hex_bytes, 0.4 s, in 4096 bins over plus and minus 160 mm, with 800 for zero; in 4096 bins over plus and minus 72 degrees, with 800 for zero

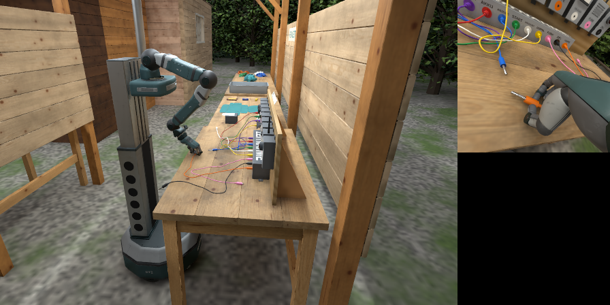R -197 674 1523, 16 96 22, 82 0 -58, 2, tips 17 34 106, 18 59 107, 6 44 63. Base. Camera 1509, 0 39 92, 100 -1 0

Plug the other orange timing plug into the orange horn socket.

83080D80673A9DE999FFF800800800800800800800800800800800800
